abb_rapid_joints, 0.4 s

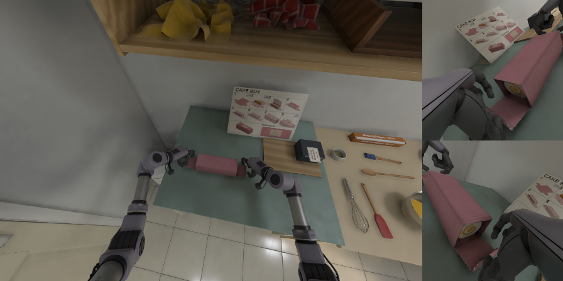R joints 5 18 89 -132 53 150, 520 -195 40, 13 21 -97, 91 37 20, 19, tips 19 24 109, 23 72 110, 5 44 74, -11 40 66, -27 38 60. L joints 20 9 68 -128 62 126, 575 132 42, 6 -25 -97, -74 63 -21, 20, tips 18 -23 109, 23 -72 109, 5 -44 74, -11 -40 66, -27 -37 60. Torso joints 566. Base. Head 0 57. Camera 230 0 786, 54 0 -84, 0 -100 0
T_ROB_R: MoveAbsJ [4.7,18.2,88.7,-132.3,52.7,150.4], vmax, fine, tool0;
T_ROB_R: g_MoveTo 18.8;
T_ROB_R: Set_thumb [19.2,24.0,109.4];
T_ROB_R: Set_index [23.2,71.8,109.7];
T_ROB_R: Set_middle [5.0,43.7,74.2];
T_ROB_R: Set_ring [-11.3,40.0,66.0];
T_ROB_R: Set_little [-27.0,37.6,59.7];
T_ROB_L: MoveAbsJ [20.1,9.4,68.5,-127.6,61.9,126.4], vmax, fine, tool0;
T_ROB_L: g_MoveTo 20.3;
T_ROB_L: Set_thumb [17.7,-22.7,109.4];
T_ROB_L: Set_index [23.2,-72.5,109.4];
T_ROB_L: Set_middle [5.0,-43.5,74.1];
T_ROB_L: Set_ring [-11.3,-39.8,66.2];
T_ROB_L: Set_little [-27.0,-37.4,59.6];
Set_torso [566.2];
Set_base [0.0,0.0,0.0];
Set_head [-0.1,57.3];

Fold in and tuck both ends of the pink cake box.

T_ROB_R: MoveAbsJ [1.7,18.2,82.0,-114.9,43.3,129.0], vmax, fine, tool0;
T_ROB_R: g_MoveTo 21.6;
T_ROB_R: Set_thumb [16.1,21.0,108.4];
T_ROB_R: Set_index [23.3,71.7,109.7];
T_ROB_R: Set_middle [5.0,43.7,74.3];
T_ROB_R: Set_ring [-11.3,40.1,66.6];
T_ROB_R: Set_little [-27.1,37.6,59.8];
T_ROB_L: MoveAbsJ [18.9,10.3,61.1,-112.7,57.8,108.5], vmax, fine, tool0;
T_ROB_L: g_MoveTo 22.2;
T_ROB_L: Set_thumb [15.3,-20.6,108.4];
T_ROB_L: Set_index [23.5,-72.8,110.0];
T_ROB_L: Set_middle [5.0,-43.8,73.6];
T_ROB_L: Set_ring [-11.5,-39.9,65.8];
T_ROB_L: Set_little [-27.3,-37.3,59.7];
Set_base [-0.1,0.0,0.0];
